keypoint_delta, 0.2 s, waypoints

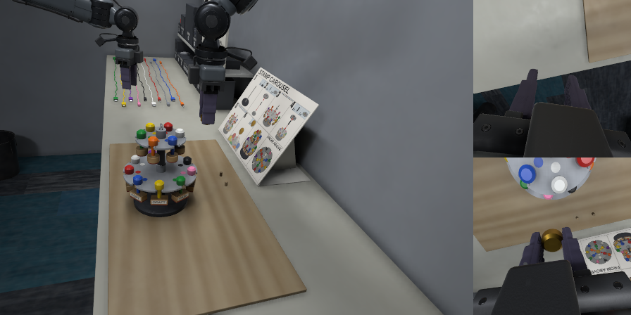R -38 276 700, 1 100 0, -25 0 97, 29. L -334 343 1090, 0 100 0, -11 0 -99, 40. Base. Camera 537, 5 48 88, 99 -11 0

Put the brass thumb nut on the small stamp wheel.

R442500493498500530498500469 L499500500501501500501501500 B500500500
